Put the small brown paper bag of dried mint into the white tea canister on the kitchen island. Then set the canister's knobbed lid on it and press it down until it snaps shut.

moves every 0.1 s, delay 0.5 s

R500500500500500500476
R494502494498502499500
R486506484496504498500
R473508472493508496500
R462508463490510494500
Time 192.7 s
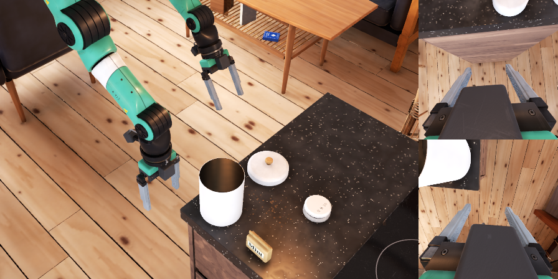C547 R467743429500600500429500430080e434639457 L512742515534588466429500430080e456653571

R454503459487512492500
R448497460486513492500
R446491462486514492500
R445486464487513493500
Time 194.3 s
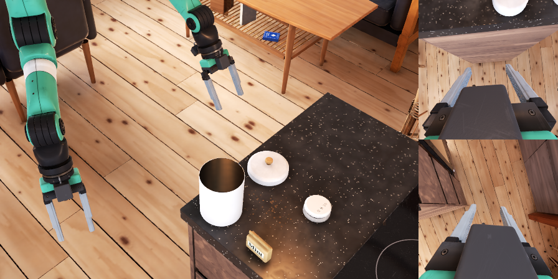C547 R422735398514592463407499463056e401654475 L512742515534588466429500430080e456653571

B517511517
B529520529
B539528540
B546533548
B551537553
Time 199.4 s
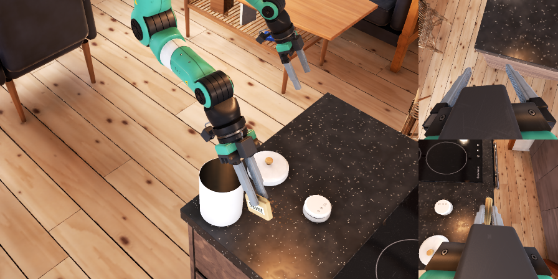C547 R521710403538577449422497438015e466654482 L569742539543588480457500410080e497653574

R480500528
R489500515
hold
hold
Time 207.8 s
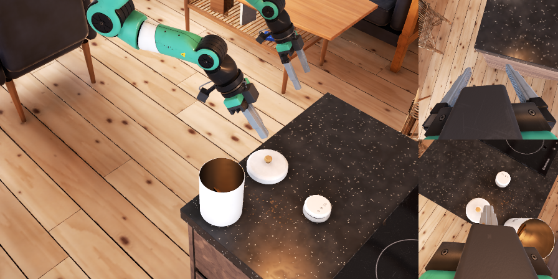C547 R529715454551583480463501407000e443649485 L568742539543588479457500410080e497653574

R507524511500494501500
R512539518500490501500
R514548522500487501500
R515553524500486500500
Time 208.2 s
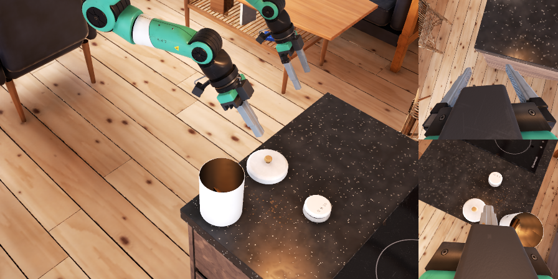C547 R527711451551583477458500409000e440647488 L568742539543588479457500410080e497653574

R514554524500486500500
R513551518500489500500
R511546512501493500500
R508539506501496500500
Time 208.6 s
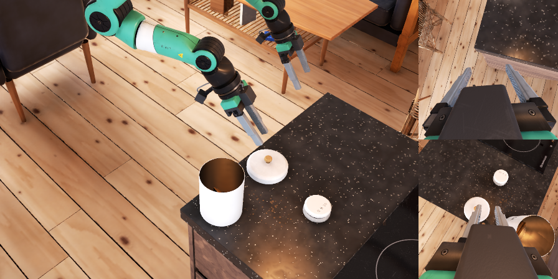C547 R529720455552583480464500407038e442649485 L568742540543588479457500410080e497653574

R506531502
R503519501
R502509500
R500503500
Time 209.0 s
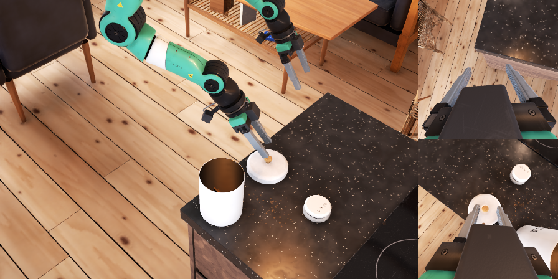C547 R534737462554583488478499402040e449652480 L568742540543588480457500410080e497653574

hold
hold
hold
R501501500
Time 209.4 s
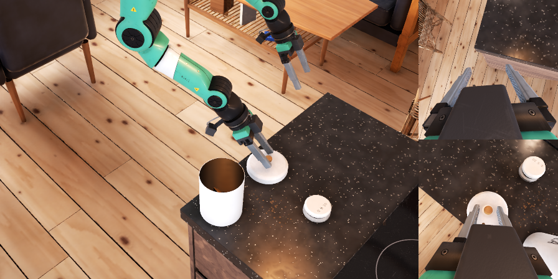C547 R536747463555583490481500402040e458654478 L569742540543588479457500410080e497653574

R502503500500500500460
hold
hold
hold
hold
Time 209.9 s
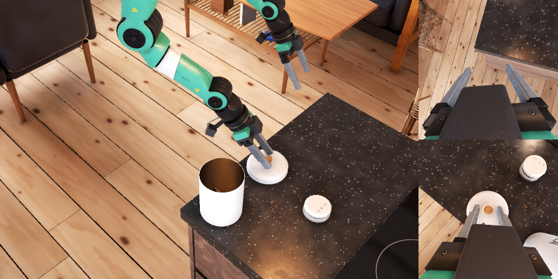C547 R536747463554583490481500402040e459654478 L568742540543588479457500410080e497653574

hold
R499498500
R499486499
R499470498500501501500
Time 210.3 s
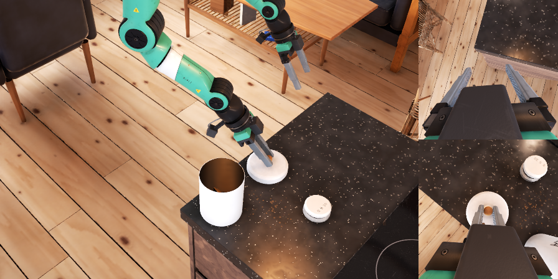C547 R537748463555583490481500402020e460654478 L568742540543588479457500410080e497653574

R497453495500503500500
R493443492500505501500
R488437487500508501500
R484436482500511501500
R478441476500516499500
R473450470499519497500
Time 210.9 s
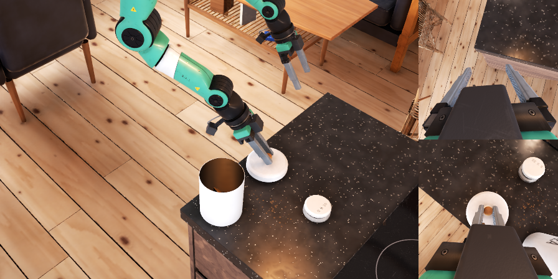C547 R536744462554584490481500402020e457654478 L568742540543588479457500410080e497653574

R468465465499522498500
R466479462499524499500
R465490460499525500500
R464498460499526500500
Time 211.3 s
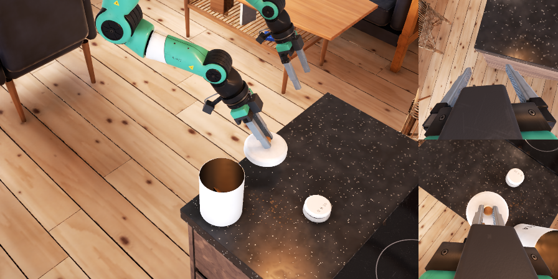C547 R533725459552584486473500404020e446651482 L568742539543588479457500410080e497653574

R463501460499525500500
R463503461499525501500
R466503464499523501500
R472503469499520500500
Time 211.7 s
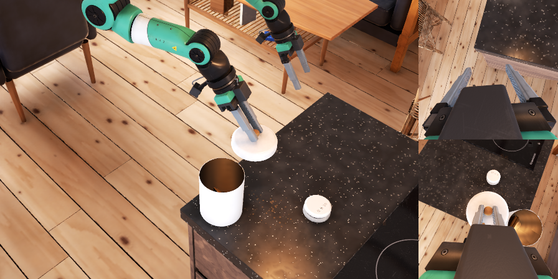C547 R523711449549583474453501412020e440647490 L568742539543588479457500410080e497653574

R481502479
R490501489500507500500
hold
hold
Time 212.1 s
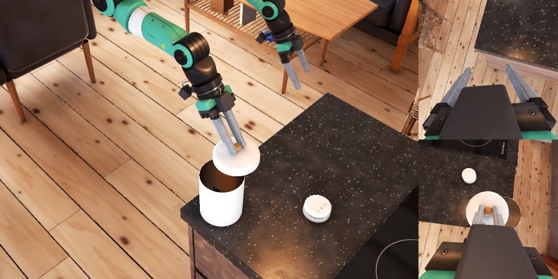C547 R512711437540583462430501429020e444646501 L568742540543588479457500410080e497653574

hold
R501503498
R501506498
R501509498
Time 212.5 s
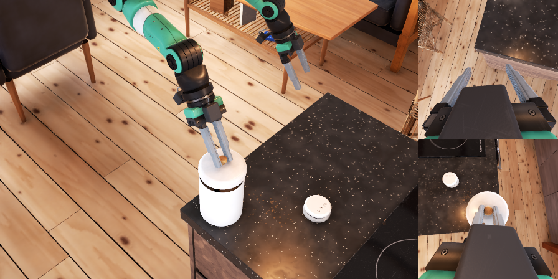C547 R504712429533583455419500442020e450646505 L568742540543588479457500410080e497653574

R500510499
R500511499
R500512500
R500511500
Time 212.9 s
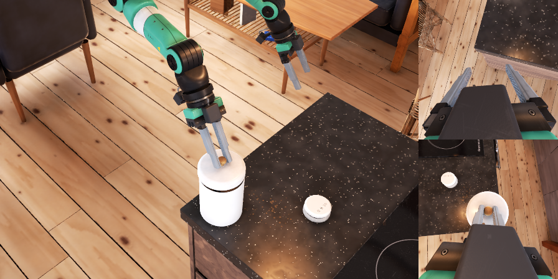C547 R504712428532583455418500442020e450646504 L568742540543588479457500410080e497653574

R500510501
R499509501
R499509502
hold
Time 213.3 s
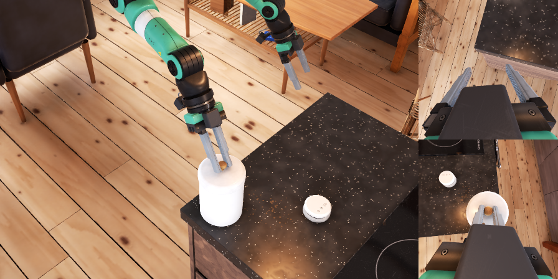C547 R504716428532583455418500442020e451647503 L568742540543588479457500410080e497653574

hold
hold
R500500501500500500500
hold
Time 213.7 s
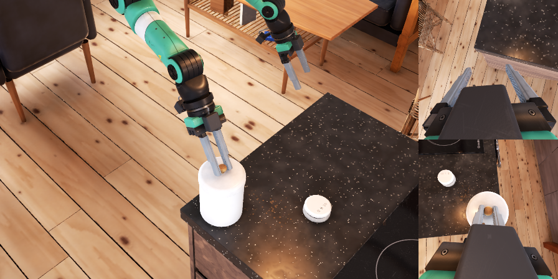C547 R504718428532583454418500442020e451647503 L568742539543588479457500410080e497653574

hold
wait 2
R500500500500500500513
hold
hold
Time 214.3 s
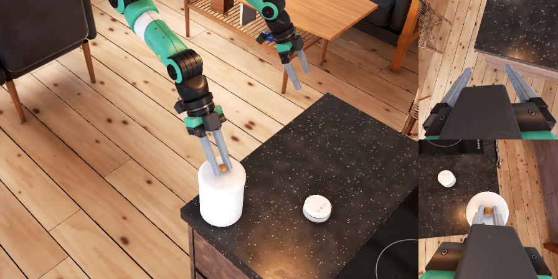C547 R504718428533582454418500442020e451647503 L569742539543588479457500410080e497653574

hold
R500498501500500500528
R495489507
R489477515
R480468527
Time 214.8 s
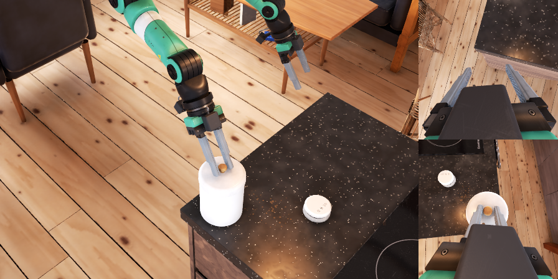C547 R504718428533582454418500442032e451647503 L568742540543588479457500410080e497653574

R475464535
R474468536
R478475530
R486485519
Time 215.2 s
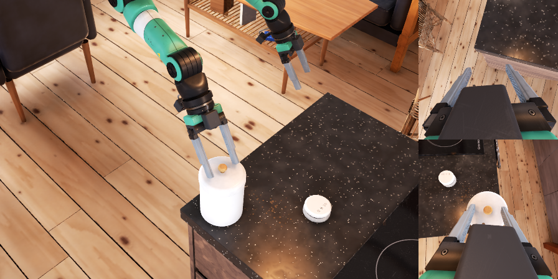C547 R504716429533582454418500442060e450646504 L569742539543588479457500410080e497653574

hold
hold
hold
hold
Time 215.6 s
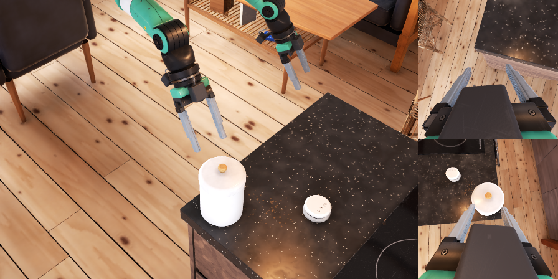C547 R496705440533583454418500442060e442638514 L568742540543588479457500410080e497653574

hold
hold
hold
hold
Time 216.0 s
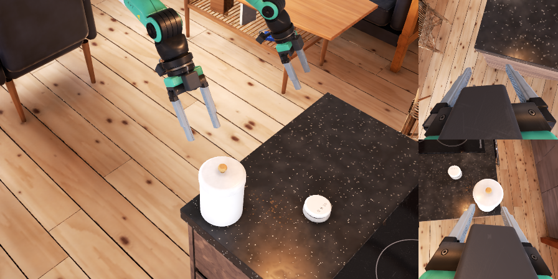C547 R494702443533582454418500442060e438633518 L568742540543588479457500410080e497653574

hold
hold
hold
hold
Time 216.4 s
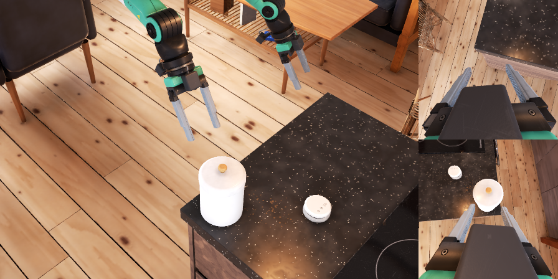C547 R494702443533582454418500442060e438633518 L568742540543588479457500410080e497653574

hold
hold
hold
hold
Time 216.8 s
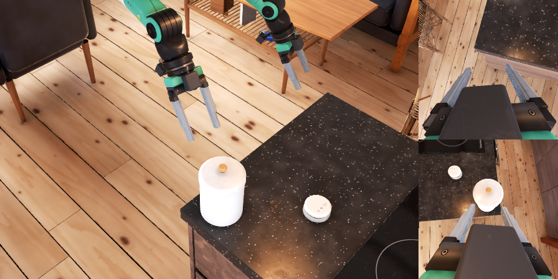C547 R494702443533582454418500442060e438633518 L568742540543588479457500410080e497653574

done
